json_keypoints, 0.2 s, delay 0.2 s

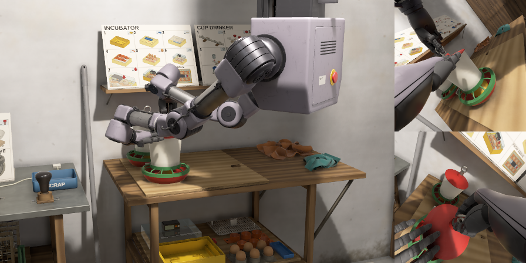R 655 -205 255, 0 1 -100, 64 -77 0, 12, tips 15 34 124, 22 59 124, 5 62 125, -12 43 56, -28 40 50. L 637 -73 146, 14 -45 -88, -5 88 -46, 30, tips 55 -104 74, 30 -143 97, 5 -155 100, -20 -145 97, -44 -122 85. Base. Camera -565 1372 641, 54 -81 -21, -83 -56 0
{"right": {"points": [654.8, -205.2, 375.4, 645.1, -192.3, 255.4, 665.5, -216.9, 255.3], "thumb": [15.0, 33.5, 124.4], "index": [21.6, 59.2, 124.0], "middle": [5.0, 61.6, 124.9], "ring": [-11.8, 42.7, 55.6], "little": [-27.7, 40.1, 50.5]}, "left": {"points": [619.8, -19.0, 251.7, 635.6, -51.3, 134.5, 638.0, -95.5, 157.7], "thumb": [55.5, -104.2, 74.1], "index": [30.3, -143.4, 96.8], "middle": [5.0, -154.7, 100.3], "ring": [-20.1, -144.9, 97.3], "little": [-44.2, -121.7, 85.1]}, "base": [0.0, 0.0, 0.000]}

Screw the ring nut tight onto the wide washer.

{"right": {"points": [652.1, -207.3, 374.5, 648.2, -198.5, 254.5, 657.2, -217.0, 254.6], "thumb": [16.8, 54.7, 116.0], "index": [20.6, 50.0, 120.5], "middle": [5.0, 49.3, 119.4], "ring": [-11.6, 42.2, 56.0], "little": [-27.5, 40.0, 50.7]}, "left": {"points": [616.3, -23.3, 236.2, 630.2, -52.1, 119.2, 632.6, -84.4, 132.8], "thumb": [55.5, -104.5, 74.3], "index": [28.3, -124.4, 113.8], "middle": [5.0, -124.8, 124.0], "ring": [-20.1, -144.3, 97.5]}, "base": [-0.1, 0.1, 0.000]}
